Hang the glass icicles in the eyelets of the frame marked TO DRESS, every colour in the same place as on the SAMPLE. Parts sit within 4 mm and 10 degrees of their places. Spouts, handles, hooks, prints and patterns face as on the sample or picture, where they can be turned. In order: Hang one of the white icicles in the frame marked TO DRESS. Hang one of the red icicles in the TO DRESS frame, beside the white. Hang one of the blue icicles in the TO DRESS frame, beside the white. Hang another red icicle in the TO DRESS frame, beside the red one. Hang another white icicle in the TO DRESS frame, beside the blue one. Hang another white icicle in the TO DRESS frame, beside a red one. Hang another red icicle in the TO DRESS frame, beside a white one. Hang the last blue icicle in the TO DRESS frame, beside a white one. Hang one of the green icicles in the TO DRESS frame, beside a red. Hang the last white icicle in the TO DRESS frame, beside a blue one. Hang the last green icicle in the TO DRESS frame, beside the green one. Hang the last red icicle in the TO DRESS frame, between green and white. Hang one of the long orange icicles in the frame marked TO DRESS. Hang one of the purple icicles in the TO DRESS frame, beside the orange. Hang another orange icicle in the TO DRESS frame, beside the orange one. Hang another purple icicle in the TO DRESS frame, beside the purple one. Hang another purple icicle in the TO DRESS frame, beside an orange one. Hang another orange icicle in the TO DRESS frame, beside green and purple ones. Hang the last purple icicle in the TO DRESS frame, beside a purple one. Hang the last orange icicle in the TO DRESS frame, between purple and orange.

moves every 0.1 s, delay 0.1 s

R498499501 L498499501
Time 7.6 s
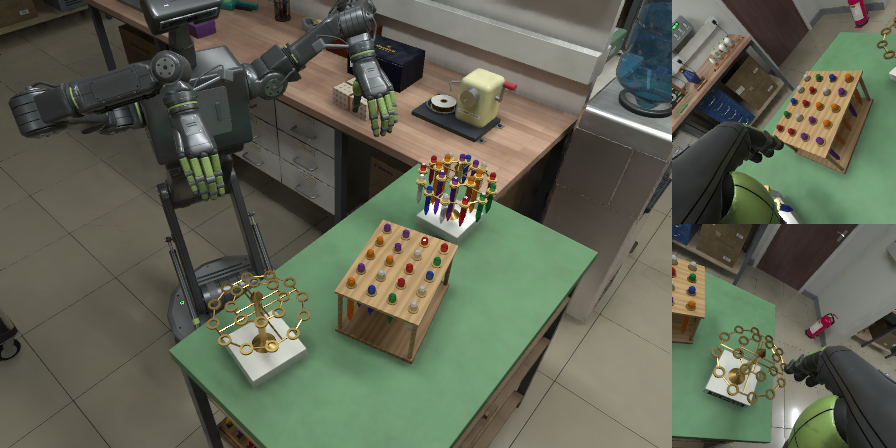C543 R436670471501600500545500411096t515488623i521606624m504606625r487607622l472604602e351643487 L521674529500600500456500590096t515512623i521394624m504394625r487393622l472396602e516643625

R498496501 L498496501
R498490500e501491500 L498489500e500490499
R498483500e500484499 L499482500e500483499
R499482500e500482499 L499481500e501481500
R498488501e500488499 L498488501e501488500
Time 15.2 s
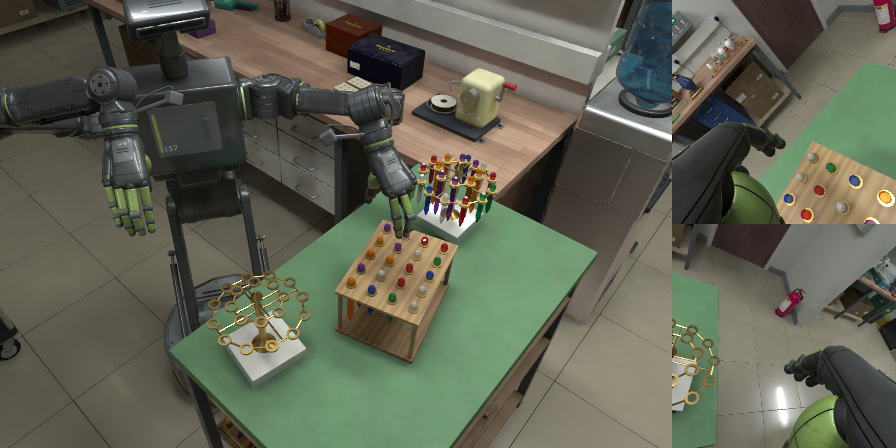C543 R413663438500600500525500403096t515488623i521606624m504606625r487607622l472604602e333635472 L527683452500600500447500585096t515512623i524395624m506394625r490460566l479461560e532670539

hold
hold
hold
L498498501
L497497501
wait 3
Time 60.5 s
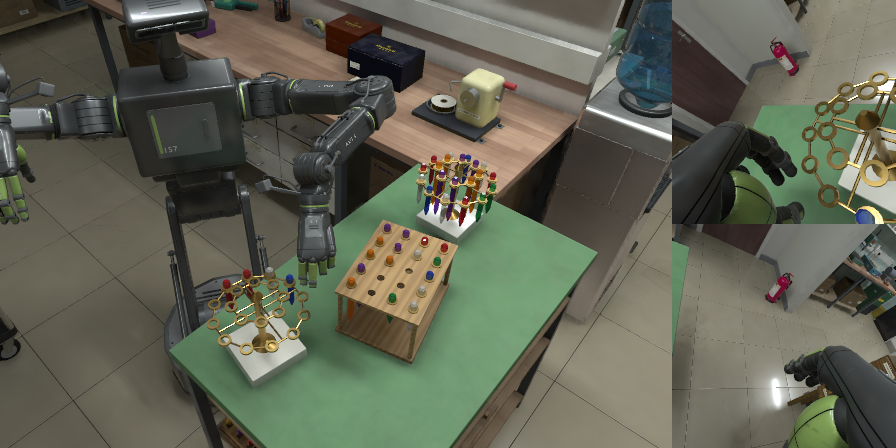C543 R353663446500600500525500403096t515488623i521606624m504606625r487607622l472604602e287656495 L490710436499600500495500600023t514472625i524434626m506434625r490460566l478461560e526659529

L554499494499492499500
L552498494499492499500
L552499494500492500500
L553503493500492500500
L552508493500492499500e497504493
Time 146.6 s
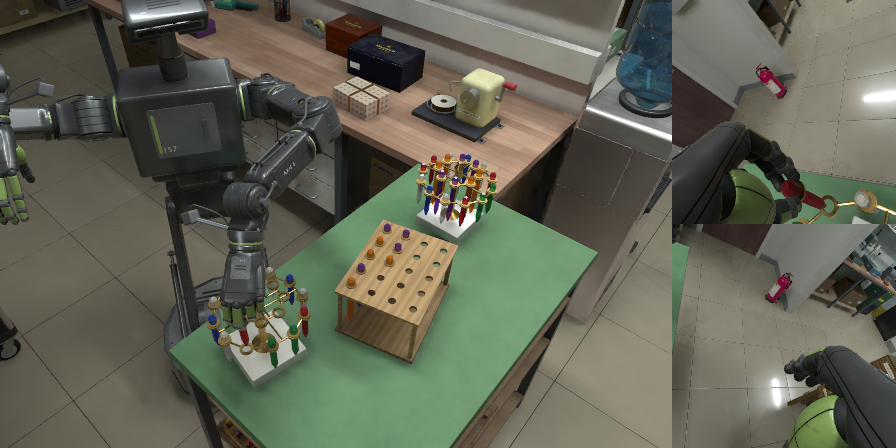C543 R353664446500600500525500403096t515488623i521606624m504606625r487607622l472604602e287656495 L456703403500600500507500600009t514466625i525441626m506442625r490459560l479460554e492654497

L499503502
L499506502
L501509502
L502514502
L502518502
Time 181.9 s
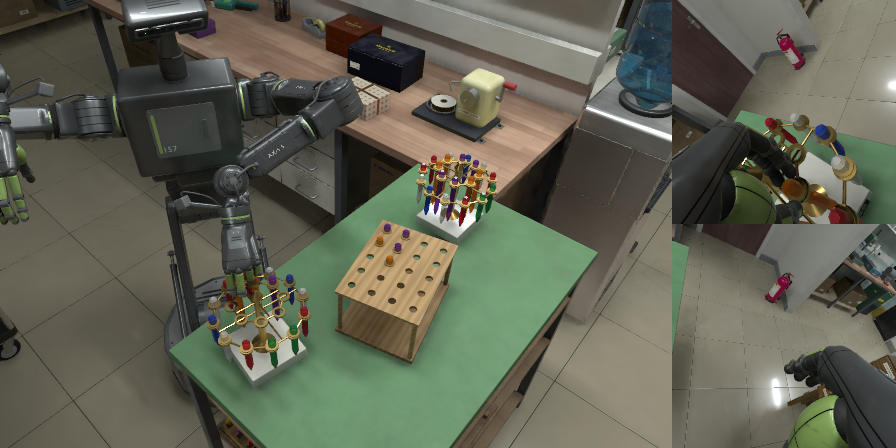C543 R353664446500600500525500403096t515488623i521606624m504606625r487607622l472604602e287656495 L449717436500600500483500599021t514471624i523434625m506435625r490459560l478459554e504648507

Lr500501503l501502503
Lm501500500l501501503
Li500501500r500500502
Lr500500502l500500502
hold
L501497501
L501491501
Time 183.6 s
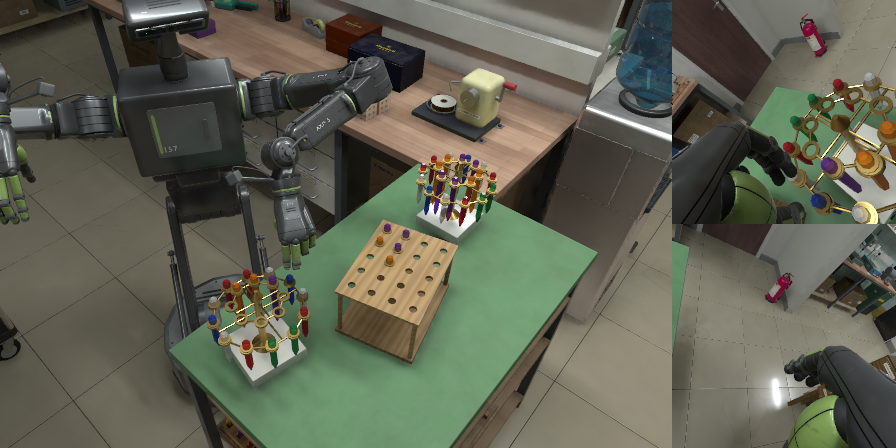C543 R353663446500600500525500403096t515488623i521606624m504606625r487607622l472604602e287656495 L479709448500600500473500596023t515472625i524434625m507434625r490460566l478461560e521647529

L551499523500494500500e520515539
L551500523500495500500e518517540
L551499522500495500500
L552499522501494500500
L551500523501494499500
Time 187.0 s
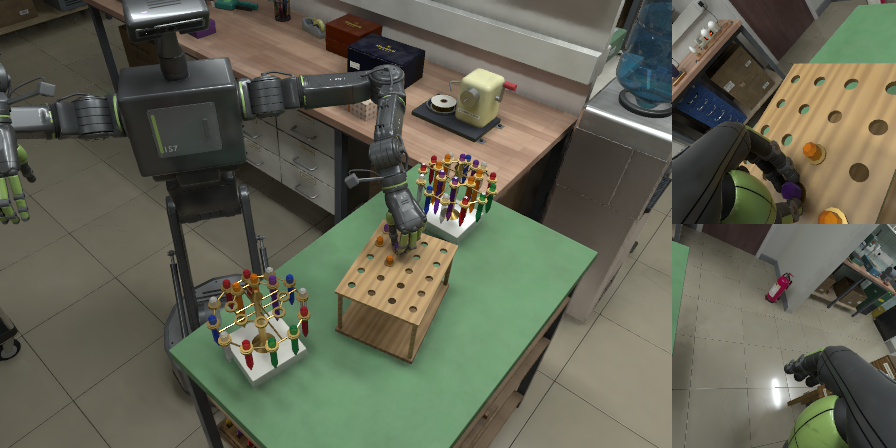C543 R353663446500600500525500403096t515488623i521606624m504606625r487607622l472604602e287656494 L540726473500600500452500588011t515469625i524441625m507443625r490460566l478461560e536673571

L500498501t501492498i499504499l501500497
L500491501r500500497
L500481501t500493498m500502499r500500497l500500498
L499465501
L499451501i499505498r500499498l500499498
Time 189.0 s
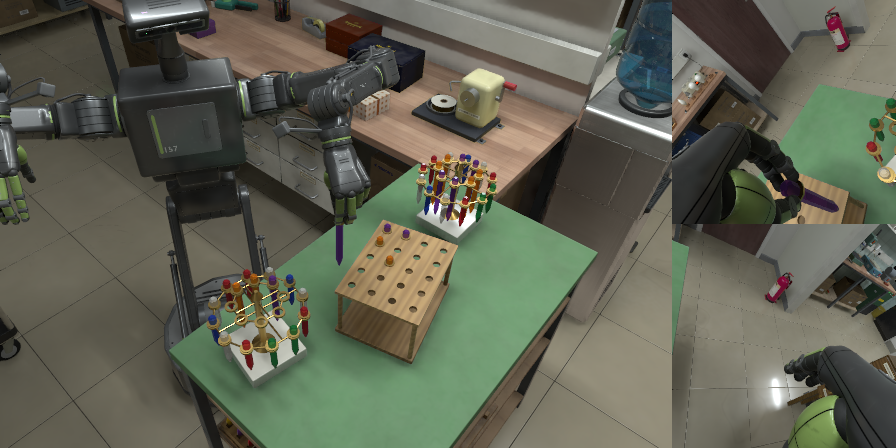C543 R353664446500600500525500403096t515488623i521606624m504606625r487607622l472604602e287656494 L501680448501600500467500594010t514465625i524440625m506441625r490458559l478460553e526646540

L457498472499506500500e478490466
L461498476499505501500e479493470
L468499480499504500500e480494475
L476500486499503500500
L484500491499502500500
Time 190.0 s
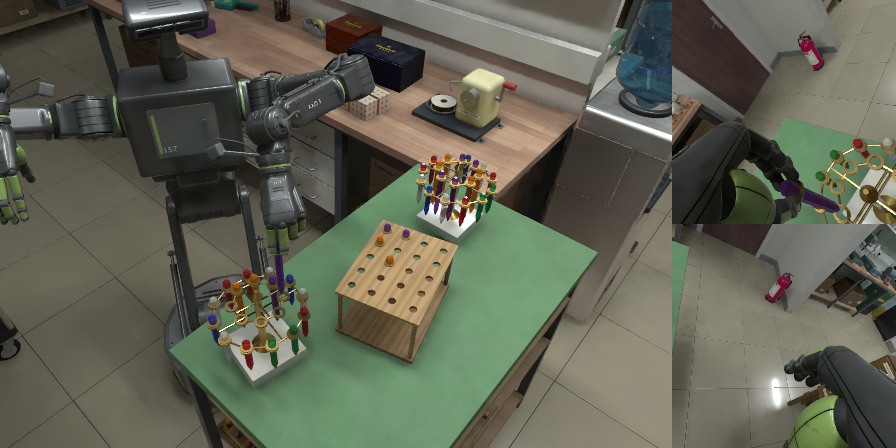C543 R353664446500600500525500403096t515488623i521606624m504606625r487607622l472604602e287656495 L473682430500600500479500598010t514465625i524440625m506441625r490458559l478460553e511641519

hold
hold
hold
hold
L502498502
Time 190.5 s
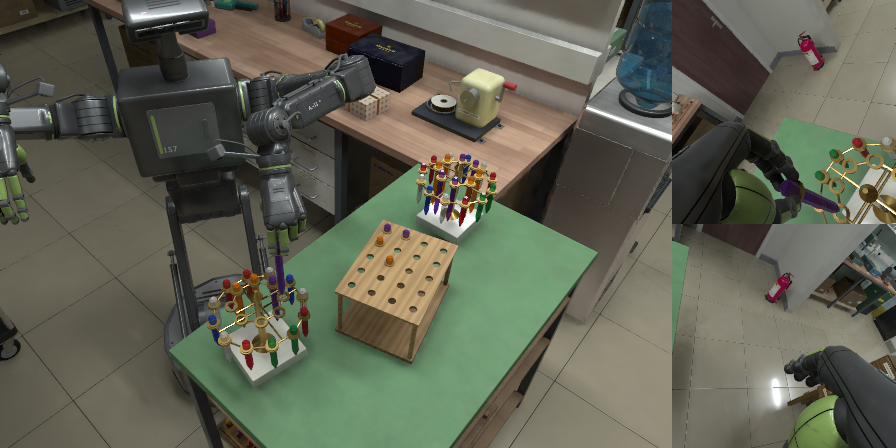C543 R353664446500600500525500403096t515488623i521606624m504606625r487607622l472604602e287656495 L474682430500600500479500598010t514465625i524440625m506441625r490458559l478460553e511641519

hold
hold
hold
L500501503
L500503503
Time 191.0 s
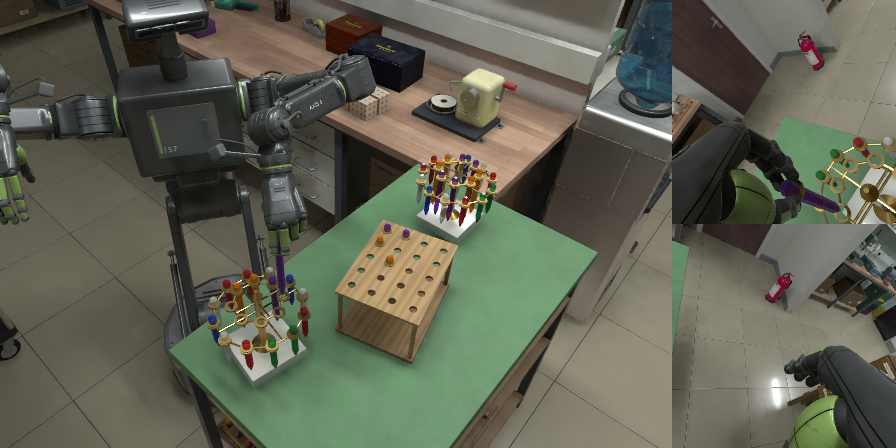C543 R353664446500600500525500403096t515488623i521606624m504606625r487607622l472604602e287656495 L474682430500600500479500598010t514465625i524440625m506441625r490458559l478460553e511641519

L500505503
L500505502
L501506502
L501506502
hold
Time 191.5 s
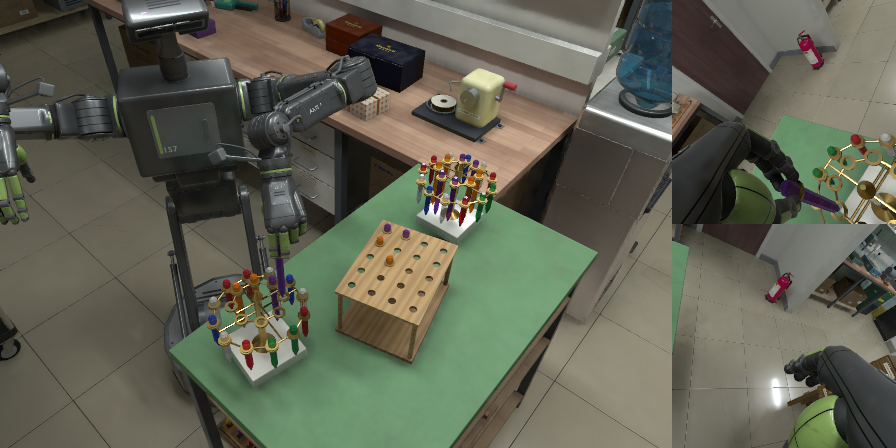C543 R353664446500600500525500403096t515488623i521606624m504606625r487607622l472604602e287656495 L474685431500600500479501598010t514465625i524440625m506441625r490458559l478460553e512642520

L500500501
L500499501
hold
L500500502
L500506502
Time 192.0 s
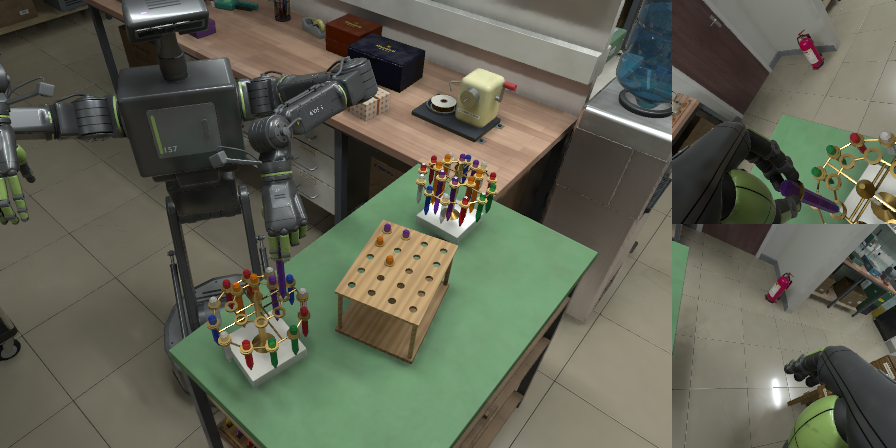C543 R353664446500600500525500403096t515488623i521606624m504606625r487607622l472604602e287656495 L474686431500600500479501598010t514465625i524440625m506441625r490458559l478460553e512643519

L501515502
L501527502e504509498
L501536502e504511497
L501541503e505515496
L501541503e504516495
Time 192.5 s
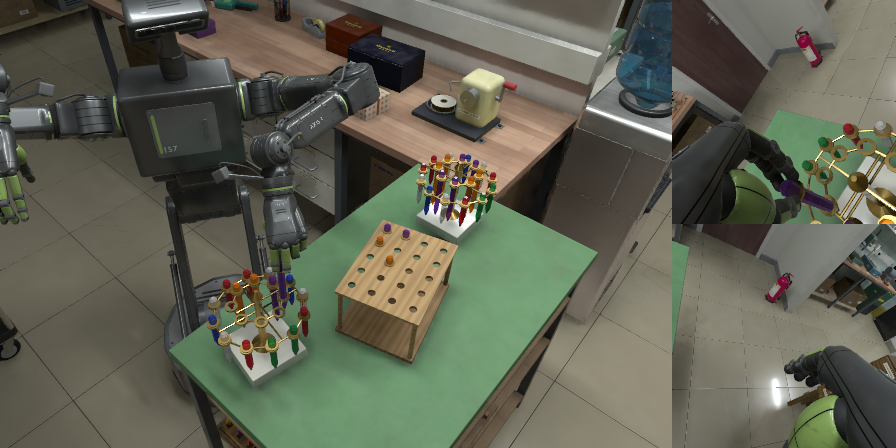C543 R353664446500600500525500403096t515488623i521606624m504606625r487607622l472604602e287656495 L474698431500600500479500598010t514465625i524440625m506441625r490458559l478460553e514646519

L500536502
L500530502
L500520502
L501512502t501496499
Lt500499500i500501500m500501500
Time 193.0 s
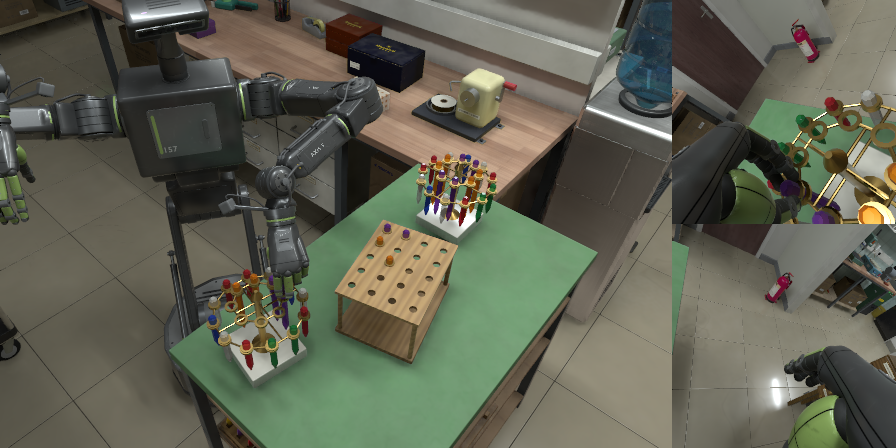C543 R353664446500600500525500403096t515488623i521606624m504606625r487607622l472604602e287656495 L474716432500600500479500598010t514465625i524440625m506441625r490458559l478460553e516654517

L500500502t500501500i500499500m500499500
Lt500503500i500496500m500496500
Lt500505500i500495500m500494500
Lt501506499i500494499m500493500r500500502l500500502
Lt501504500i500497500m500497501
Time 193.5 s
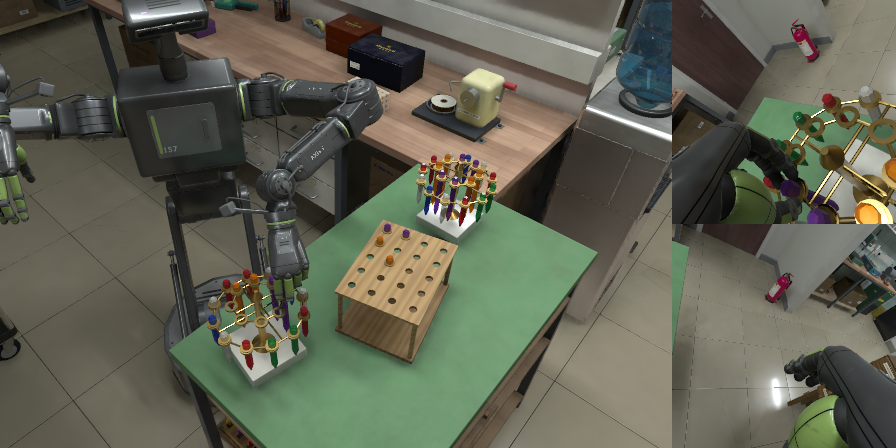C543 R353664446500600500525500403096t515488623i521606624m504606625r487607622l472604602e287656495 L474717432500600500479501598016t514468625i524437626m506437625r490458559l478460553e516654516

Li500499500
Lr500500502l500500502
Li500501500
Lr500500502
Lr500500502l500500502
Lr500500502
L500497501r500500502
L501491501l501500501
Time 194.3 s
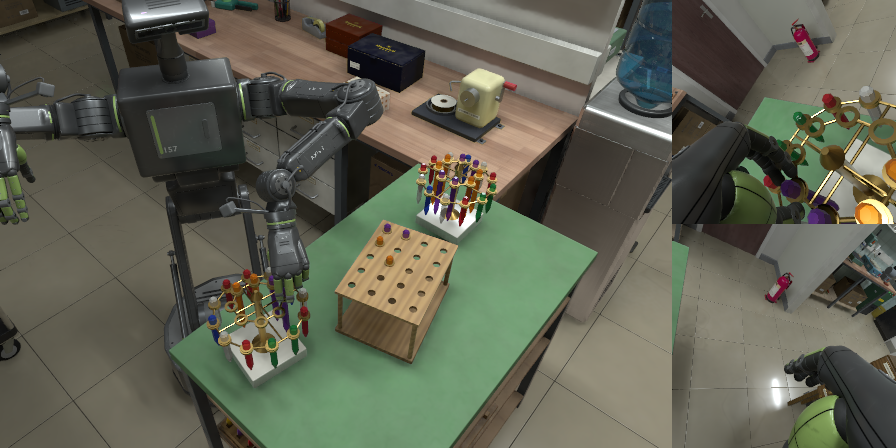C543 R353664446500600500525500403096t515488623i521606624m504606625r487607622l472604602e287656495 L474717432500600500479500598023t515472625i524434625m506434626r490459564l478460558e516654516

L502484502r500501501
L505480506r500501501l501501501
L511480512501499500500
L520486521501498500500e513494522
L529494529500498500500e519499531
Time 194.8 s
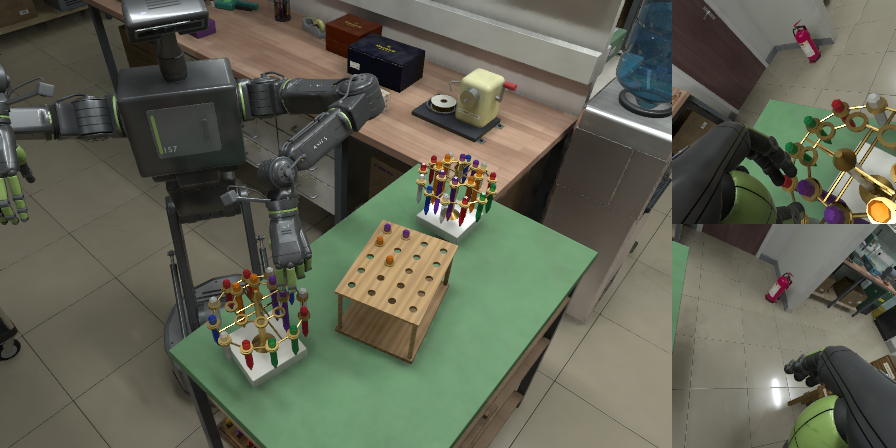C543 R353664446500600500525500403096t515488623i521606624m504606625r487607622l472604602e287656495 L476710434500600500478500598023t515472625i524435625m506434626r490460566l479461559e517652520

L535498535500497501500e524506539
L539500538500497501500e524511543
L540500539500496500500e522513546
L540500539500496500500e519516547
L539499539501497500500
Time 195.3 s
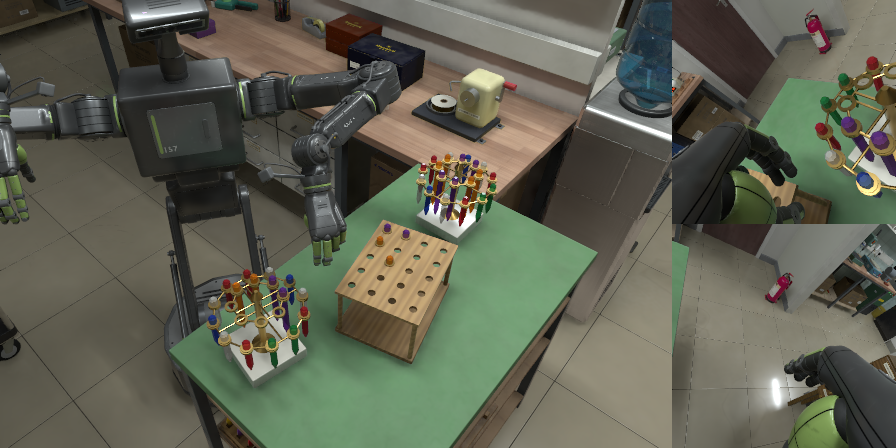C543 R353663446500600500525500403096t515488623i521606624m504606625r487607622l472604602e287656495 L495708452500600499473501596023t515472625i524435625m506434626r490460566l479461559e530655541

L539499539501497500500
L539500539500496500500
L538500539500496500500
L538504538501497500500
L537510537501497500500
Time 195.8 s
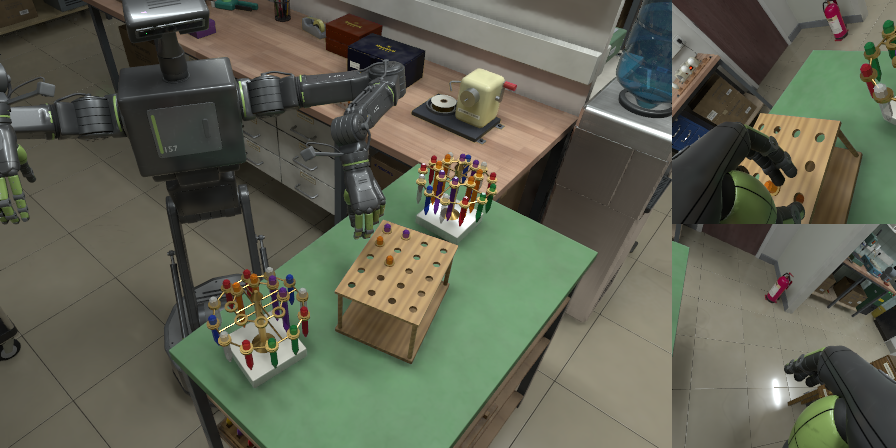C543 R353663446500600500525500403096t515488623i521606624m504606625r487607622l472604602e287656495 L516709472500600499466501594023t515472625i524435625m506434626r490460566l479461559e536668567

L534517533500497500500
L529522529500497500500
L520519521
L512512513
L505506506
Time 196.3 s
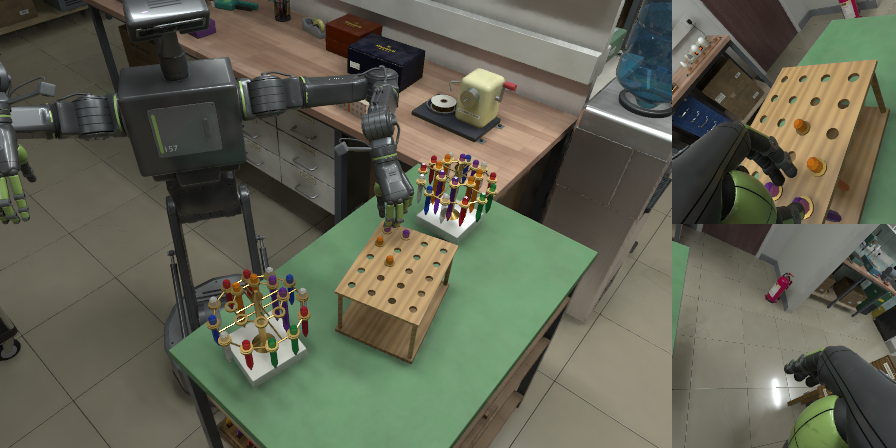C543 R353663446500600500525500403096t515488623i521606624m504606625r487607622l472604602e288656494 L534718488499600500461500592023t515472625i524435625m506434626r490460566l479461559e533682586

hold
hold
L499498500
hold
L499498501500499500500
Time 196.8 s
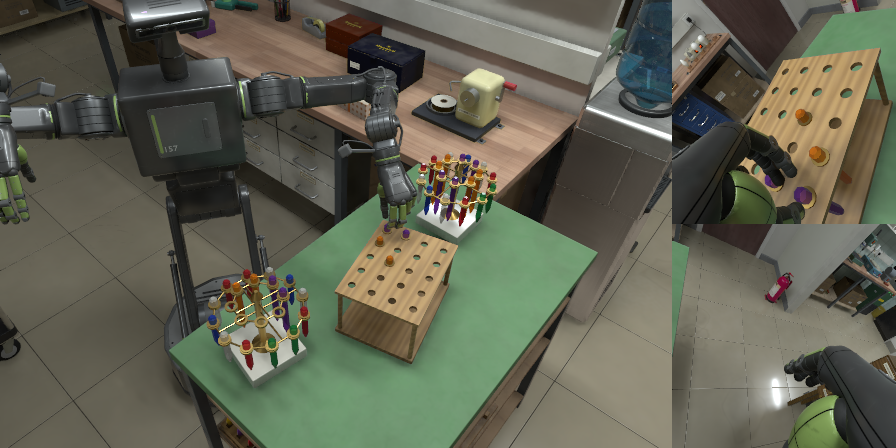C543 R353663446500600500525500403096t515488623i521606624m504606625r487607622l472604602e288656494 L535719490500600500462500592023t515472625i524435625m506434626r490460566l479461559e533683588

L499501501e500503499
L499505500e500503500
L499508500e499504501
L499511500e500501501
L499511500t500494500i500505500m501506500
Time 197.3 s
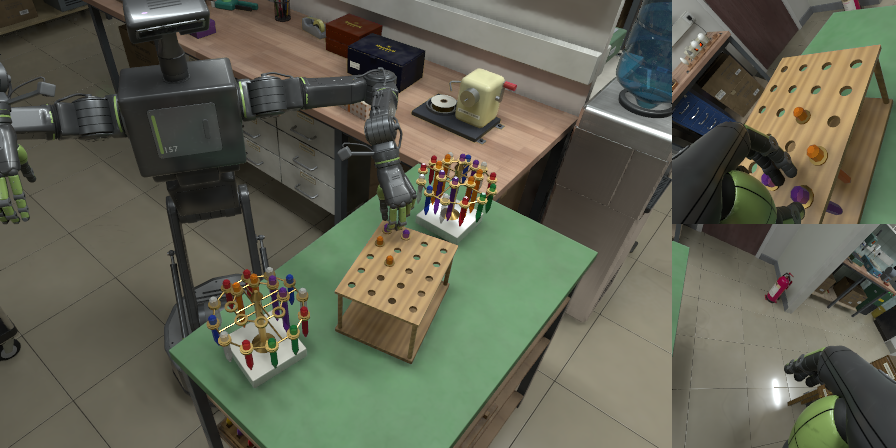C543 R353663446500600500525500403096t515488623i521606624m504606625r487607622l472604602e288656494 L535722490500600500461500592023t515472625i524435625m506434626r490460566l479461559e533684587

L499510502
L500503501t500494500i500505500m500506500
Lt500494500i500505500m500506500
Lt500499499i500505500m500501499
Lt500496498i499501499m500503498
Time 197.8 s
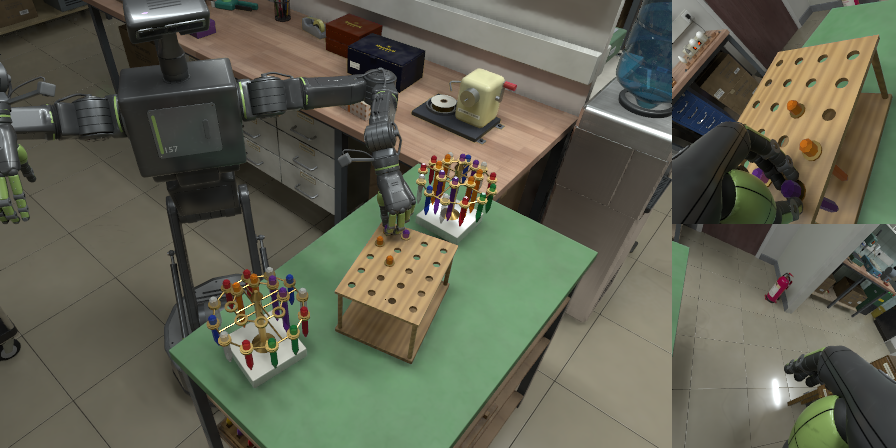C543 R353663446500600500525500403096t515488623i521606624m504606625r487607622l472604602e288656494 L535726489500600500461500592012t515467625i524440626m506440626r490460566l479461559e533684588

L499500501t501492497i499502498m499504497r500500498l500500498
Lt501492498i499500499m500503499r500500497
Lt501494499i500501500m500503499l500500497
Lr500500497
Li500503500r500499498l500499498
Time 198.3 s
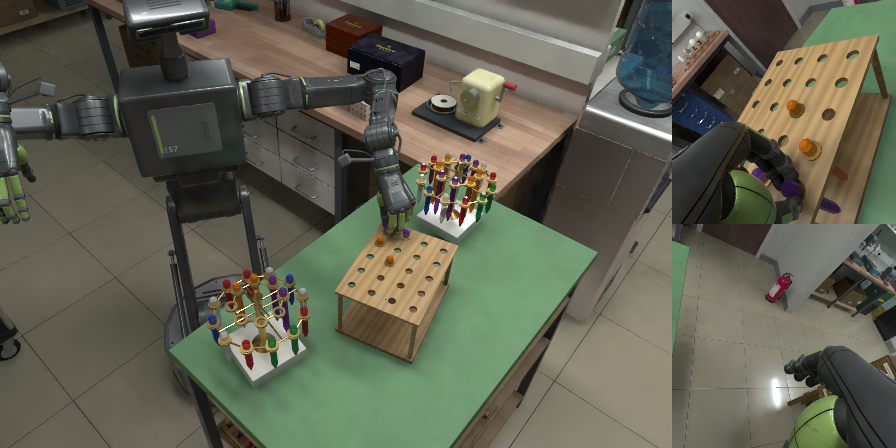C543 R353663446500600500525500403096t515488623i521606624m504606625r487607622l472604602e288656494 L535726489500600500461500592012t515467624i524440625m506440626r490460563l479461557e533684588

L499500500i499503499r500499498
hold
hold
L498492500t500493498m500504498r500500499l501500499
L498482500
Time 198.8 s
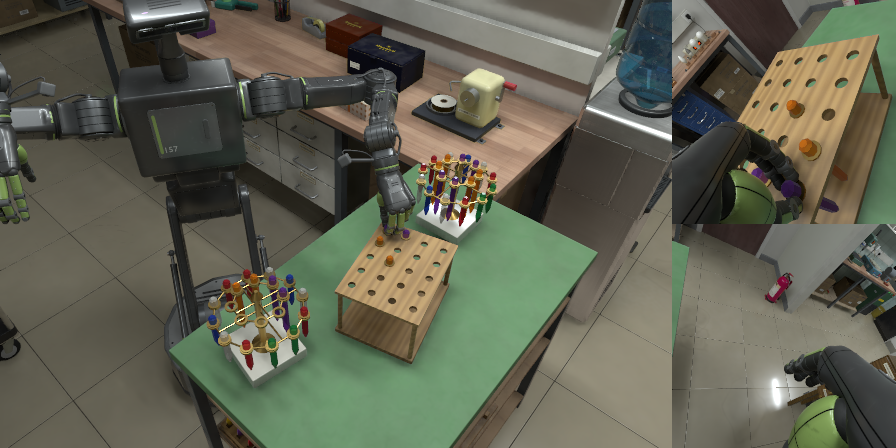C543 R353663446500600500525500403096t515488623i521606624m504606625r487607622l472604602e288656494 L535726489500600500461500592012t515467625i524440625m506440626r490459561l478460555e533684588

L499466500r500499498l500500499
L500454501m500502499
L499446501
L498444501
L496444499
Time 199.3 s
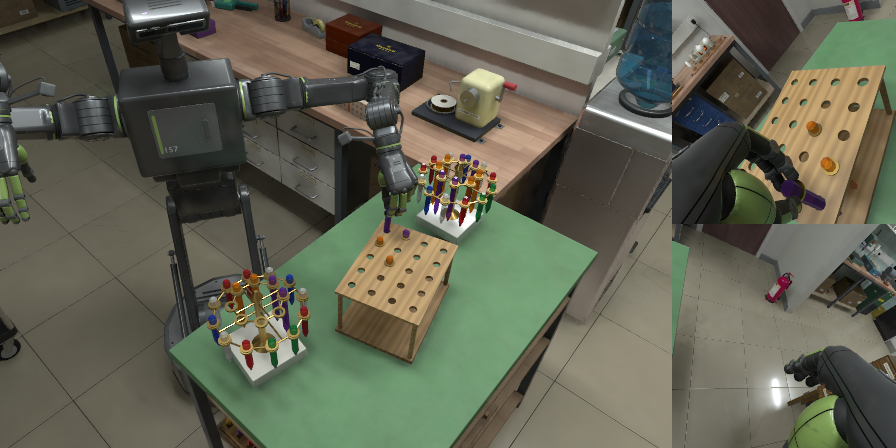C543 R353663446500600500525500403096t515488623i521606624m504606625r487607622l472604602e288656494 L535707489500600500461500592010t515466624i524440625m507442625r490458559l478460554e534681585

L494445496500501499500
L488447492e502472477
L481452488500501500500e501468476
L474462483500501500500e499468475
L468474478501502500500e497469474
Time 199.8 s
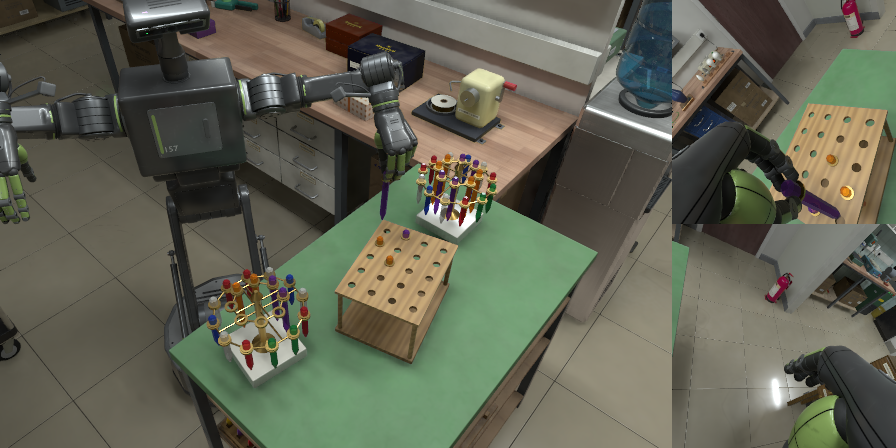C543 R353663446500600500525500403096t515488623i521606624m504606625r487607622l472604602e288656494 L530679486500600500462500592010t515466624i524440625m507442625r490458559l478460554e535668574

L463486473500502500500
L459494469500502500500
L456498469500502500500
L456498468499502500500
L456499469499502500500e486476466
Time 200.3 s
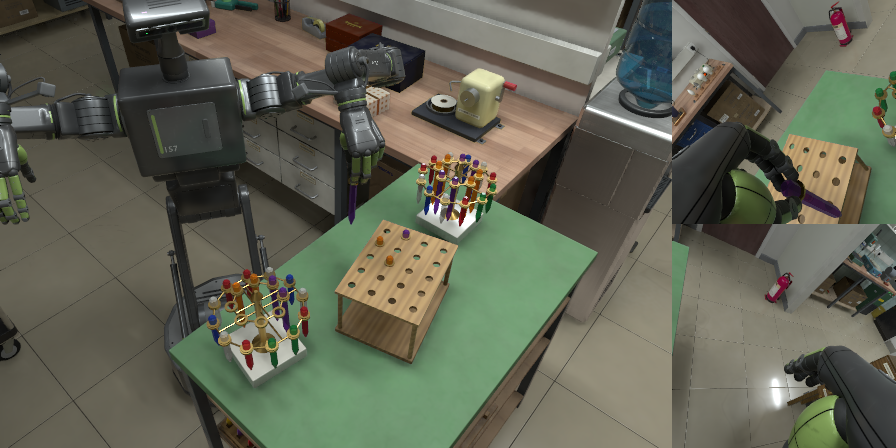C543 R353664446500600500525500403096t515488623i521606624m504606625r487607622l472604602e288656494 L510672470500600501465499594010t515466624i524440625m507442625r490458559l478460554e532653557

L456499469500503500500e483476465
L456498469e480478463
L457498468499502500500e478481462
L457498468499503500500e476485462
L457498468e473487462
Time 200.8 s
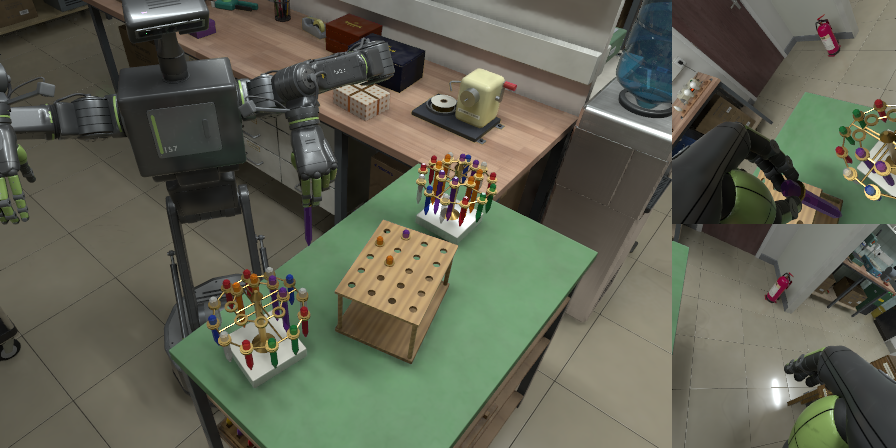C543 R353663446500600500525500403096t515488623i521606624m504606625r487607622l472604602e287656494 L485673453500600501469500595010t515466624i524440625m507442625r490458559l478460554e522641538

L457499469500502500500t502494498i500504498m499501500l501499499e470488463
L458498469499503500500e468490465
L459498470e467494466
L461498472499502500500e466496468
L466499476e469498473
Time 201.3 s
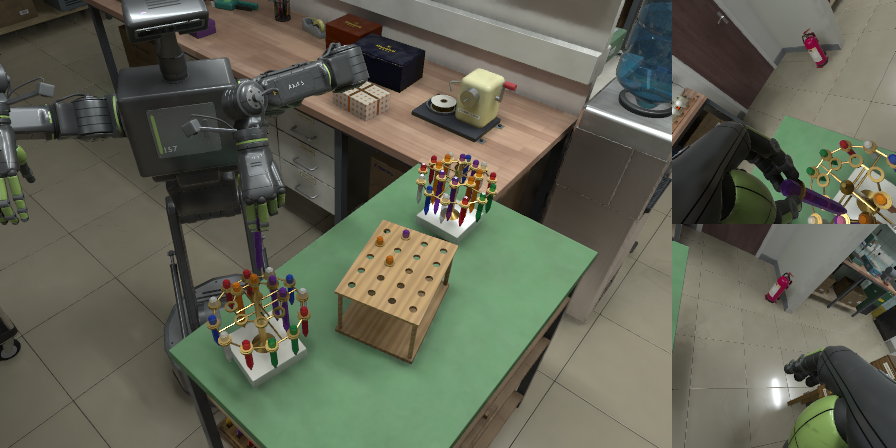C543 R353664446500600500525500403096t515488623i521606624m504606625r487607622l472604602e287656495 L462672435500600500474500597010t515466624i524440625m506442625r490458559l479459553e505635518

L473500480499502500500e473500479
L481503486
L487507491
L493514495
L498520499
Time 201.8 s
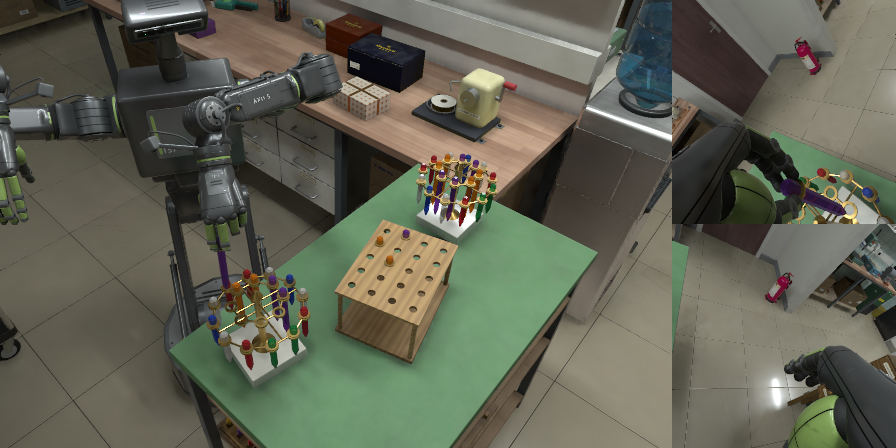C543 R352664446500600500525500403096t515488623i521606624m504606625r487607622l472604602e288656494 L447674425501600500476500597010t515466624i525440625m506442625r490458559l479459553e492635508

L500518501
L501510501
L501504502
L501500502t500495499i498505499
hold
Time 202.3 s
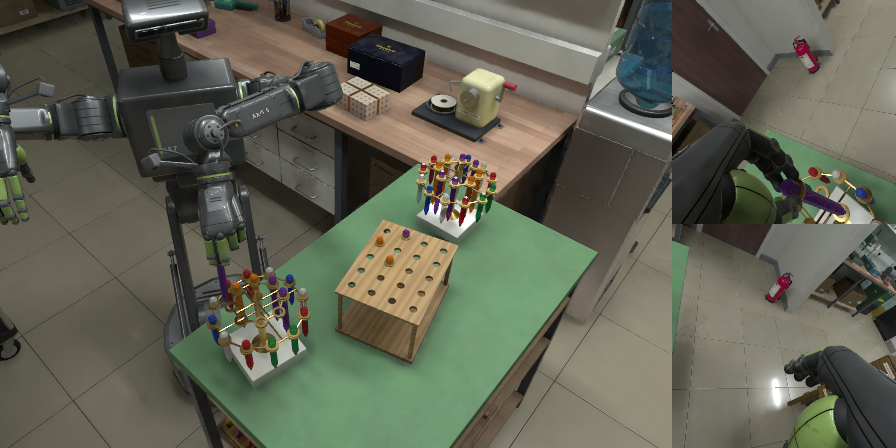C543 R353664446500600500525500403096t515488623i521606624m504606625r487607622l472604602e288656495 L447682424500600500476500597010t515466624i525440625m506442625r490458559l479459553e493638506

hold
hold
hold
L502498502
hold
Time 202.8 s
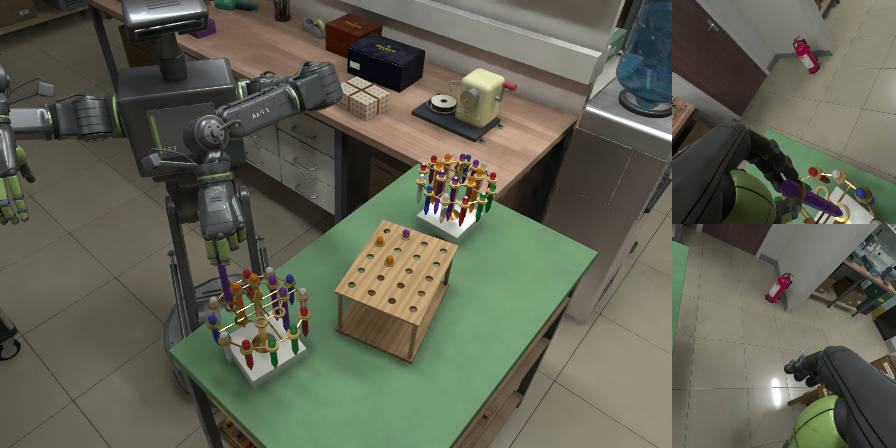C543 R353664446500600500525500403096t515488623i521606624m504606625r487607622l472604602e287656495 L447682424500600500476500597010t514466624i523440625m506442625r490458559l479459553e493638506

hold
L501499502
hold
hold
L502499501
L502500501
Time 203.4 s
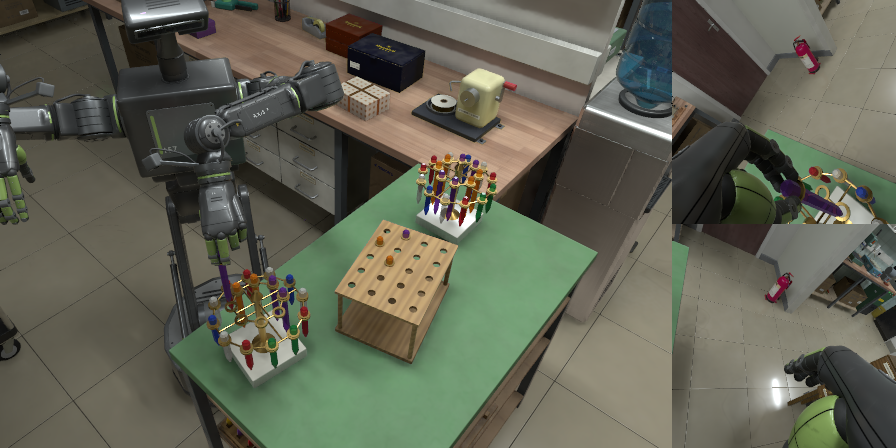C543 R353664446500600500525500403096t515488623i521606624m504606625r487607622l472604602e287656495 L447682424500600500476500597010t514466624i523440625m506442625r490458559l479459553e494638506

L502501500
L502502500
L502502500
L502503500
L502506501
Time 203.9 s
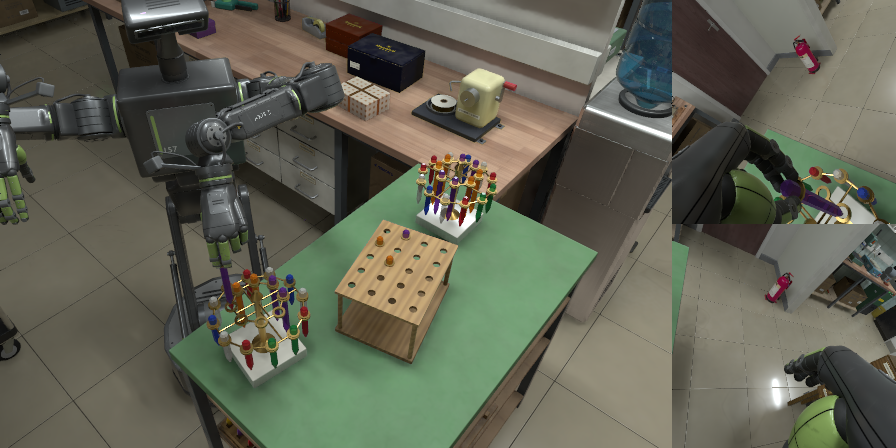C543 R353664446500600500525500403096t515488623i521606624m504606625r487607622l472604602e287656495 L448683423500600500476500597010t514466624i523440625m506442625r490458559l479459553e494639506

L502508502
L501505502
hold
hold
L500506502e500500500
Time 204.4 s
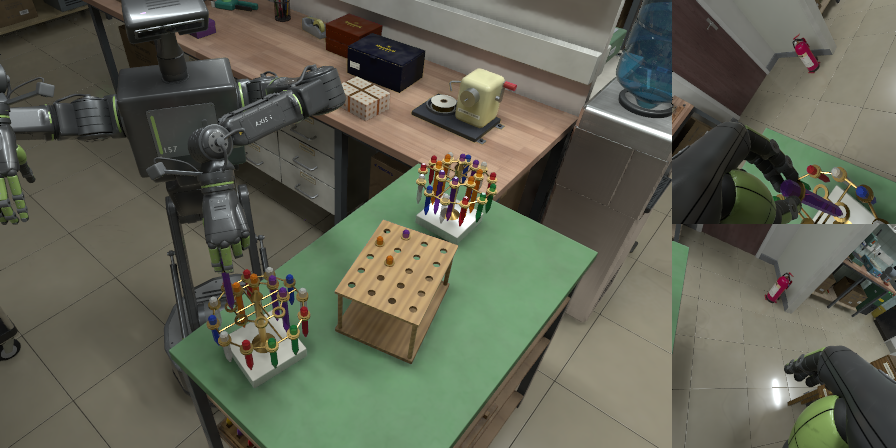C543 R353664446500600500525500403096t515488623i521606624m504606625r487607622l472604602e287656495 L448687423500600500476500597010t514466624i523440625m506442625r490458559l479459553e495640505

L501515502e501503498
L501527503e504509497
L500537504e505514495
L499542504e504516494
L499540504
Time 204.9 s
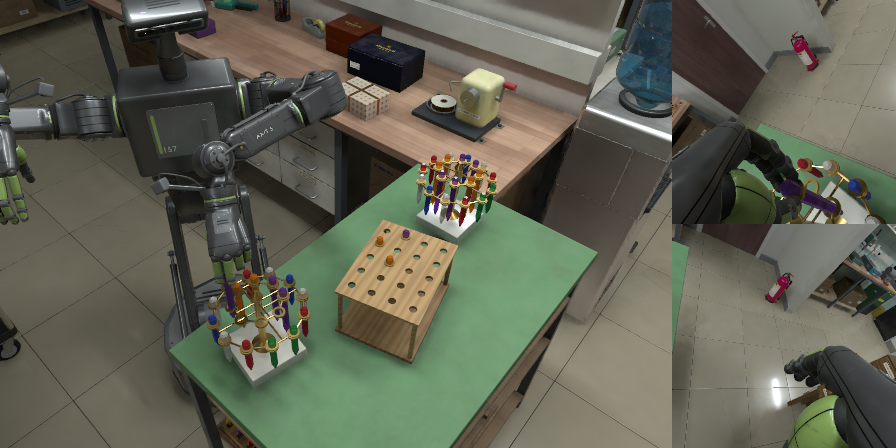C543 R352664446500600500525500403096t515488623i521606624m504606625r487607622l472604602e287656495 L448698424500600500476500597010t514466624i523440625m506442625r490458559l479459553e496643504

L500536505
L500529504
L500519503
L500511502t501495499i500503499
L501505502t500498500i500501500
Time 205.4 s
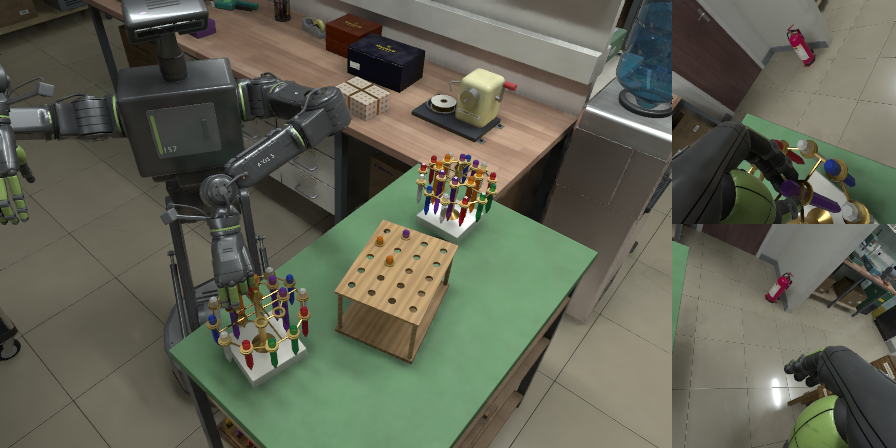C543 R353664446500600500525500403096t515488623i521606624m504606625r487607622l472604602e287656495 L447716425500600500476500597010t514466624i523440625m506442625r490458559l479459553e497651501

Lt500501500i500499500m500499500
Lt500504500i500497500m500497500
Lt500505500i500495500m500495500
hold
Li500498500m500496500r500500502l500501502
